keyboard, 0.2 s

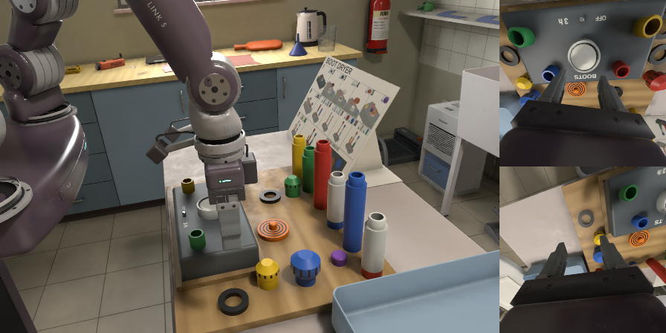R -53 346 473, 0 100 0, -13 0 99, 62. L -81 402 690, 0 100 0, 3 0 100, 59. Base. Camera 538, -3 46 89, 100 7 0

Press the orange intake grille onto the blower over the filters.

L> d44 f13 e5
